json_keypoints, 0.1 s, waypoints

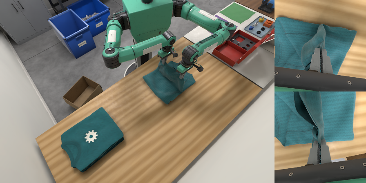R 423 -6 986, 3 -9 -100, 37 -92 9, 4. L 585 55 989, 3 -9 -100, 37 -93 9, 3. Base. Camera 1130 -369 1900, -51 10 -86, 30 95 -7
{"right": {"points": [419.4, 4.4, 1105.8, 418.8, 5.3, 985.2, 427.9, -17.3, 987.5]}, "left": {"points": [581.7, 65.9, 1108.3, 589.6, 44.4, 989.9, 581.1, 65.9, 987.8]}, "base": [0.0, 0.0, 0.000]}

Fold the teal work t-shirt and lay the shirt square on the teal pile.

{"right": {"points": [419.8, 3.5, 1106.0, 419.7, 3.0, 985.4, 428.6, -18.9, 987.8]}, "left": {"points": [581.7, 64.2, 1109.2, 589.5, 44.2, 990.8, 582.2, 62.8, 988.8]}, "base": [-0.3, 0.7, 0.000]}
